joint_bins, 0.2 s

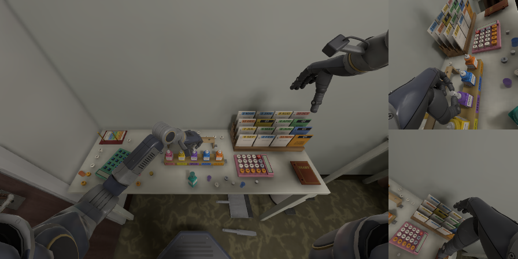R joints 68 92 -50 96 80 -96 24, 484 -343 434, 0 0 -100, 100 0 0, 96, tips 15 -12 123, 21 106 124, 4 106 125, -13 107 122, -28 104 102. L joints 25 38 -62 89 42 -68 -11, 504 1 108, 2 -4 -100, -62 78 -4, 5, tips 18 -32 106, 19 -59 108, 6 -44 65, -10 -41 59, -21 -41 53. Torso joints 634. Base. Head 0 48. Camera 112 -1 694, 67 0 -74, 0 -100 0

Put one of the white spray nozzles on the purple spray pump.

128 128 128 128 128 128 128 255 128 128 128 128 128 128 128 128 128 128 128 128 128 128 128 128 128 128 128 128 128 128 36 127 133 128 127 122 127 128 128 130 128 128 130 128 128 130 128 128 128 128 128 128
